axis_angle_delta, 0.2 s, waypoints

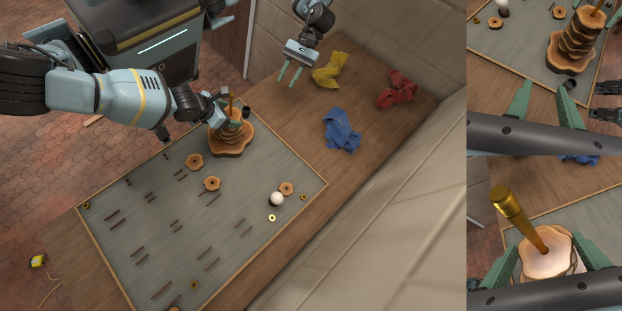R 392 59 183, 12 70 -70, 99 -16 0, 80. L 416 290 203, 19 -68 -70, -96 -27 0, 36. Base. Camera 706 -228 794, -29 29 -91, 64 76 4

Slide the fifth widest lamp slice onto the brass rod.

right position: 0.0 0.0 -0.2; gripper: 9.5
left position: 0.0 0.0 0.0
base: 0.0 0.0 0.0
